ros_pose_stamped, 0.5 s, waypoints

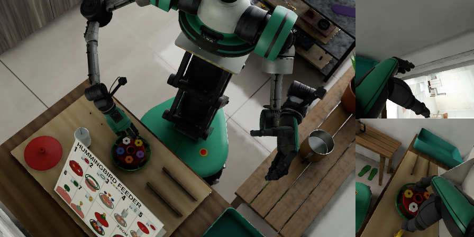R 425 -142 135, -19 9 -98, 36 93 1, 79, tips 16 -1 124, 23 92 125, 6 94 125, -10 40 66, -21 39 60. L 528 322 674, 83 -55 11, -55 -78 30, 96, tips 15 12 123, 21 -106 124, 4 -106 125, -13 -107 122, -28 -104 102. Base. Camera 1011 224 1628, -43 -13 -89, -47 88 10
right_pose: {position: {x: 0.4250, y: -0.1417, z: 0.1347}, orientation: {x: -0.179, y: -0.978, z: -0.026, w: 0.101}}
right_gripper: {position: 0.0790}
right_thumb: {thumb_x: 0.0156, thumb_y: -0.0009, thumb_z: 0.1240}
right_index: {index_x: 0.0232, index_y: 0.0923, index_z: 0.1252}
right_middle: {middle_x: 0.0060, middle_y: 0.0939, middle_z: 0.1248}
right_ring: {ring_x: -0.0100, ring_y: 0.0403, ring_z: 0.0661}
right_little: {little_x: -0.0212, little_y: 0.0393, little_z: 0.0598}
left_pose: {position: {x: 0.5283, y: 0.3217, z: 0.6740}, orientation: {x: 0.663, y: -0.091, z: 0.670, w: 0.322}}
left_gripper: {position: 0.0960}
left_thumb: {thumb_x: 0.0150, thumb_y: 0.0120, thumb_z: 0.1231}
left_index: {index_x: 0.0211, index_y: -0.1056, index_z: 0.1242}
left_middle: {middle_x: 0.0040, middle_y: -0.1062, middle_z: 0.1253}
left_ring: {ring_x: -0.0126, ring_y: -0.1069, ring_z: 0.1215}
left_little: {little_x: -0.0281, little_y: -0.1044, little_z: 0.1022}
base: {forward: 0.0000, left: 0.0000, turn_left: 0.000}

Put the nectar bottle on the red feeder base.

right_pose: {position: {x: 0.5439, y: -0.2733, z: 0.1707}, orientation: {x: -0.207, y: -0.978, z: -0.001, w: 0.000}}
right_gripper: {position: 0.0718}
right_thumb: {thumb_x: 0.0148, thumb_y: 0.0033, thumb_z: 0.1239}
right_index: {index_x: 0.0242, index_y: 0.0904, index_z: 0.1253}
right_middle: {middle_x: 0.0060, middle_y: 0.0901, middle_z: 0.1248}
right_ring: {ring_x: -0.0100, ring_y: 0.0403, ring_z: 0.0670}
right_little: {little_x: -0.0214, little_y: 0.0394, little_z: 0.0598}
left_pose: {position: {x: 0.5297, y: 0.3224, z: 0.6732}, orientation: {x: 0.663, y: -0.090, z: 0.670, w: 0.322}}
